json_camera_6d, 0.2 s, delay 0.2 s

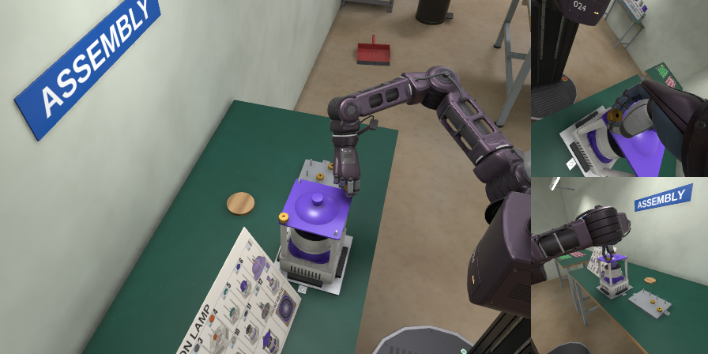R 213 27 1124, 4 67 74, 6 74 -67, 18, tips 13 23 104, 20 54 105, 6 54 105, -9 35 47, -18 35 43. Base. Camera 1124, -3 -67 -74
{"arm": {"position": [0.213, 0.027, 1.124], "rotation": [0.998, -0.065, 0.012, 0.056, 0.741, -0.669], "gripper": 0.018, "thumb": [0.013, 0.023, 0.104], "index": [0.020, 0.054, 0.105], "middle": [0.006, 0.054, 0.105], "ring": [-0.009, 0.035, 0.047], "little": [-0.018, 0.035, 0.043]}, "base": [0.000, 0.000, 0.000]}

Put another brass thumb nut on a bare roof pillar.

{"arm": {"position": [0.213, 0.031, 1.128], "rotation": [0.989, 0.084, -0.122, -0.144, 0.739, -0.658], "gripper": 0.003, "thumb": [0.015, 0.037, 0.100], "index": [0.019, 0.046, 0.102], "middle": [0.005, 0.046, 0.102], "ring": [-0.009, 0.035, 0.047], "little": [-0.018, 0.034, 0.044]}, "base": [0.000, 0.000, 0.000]}
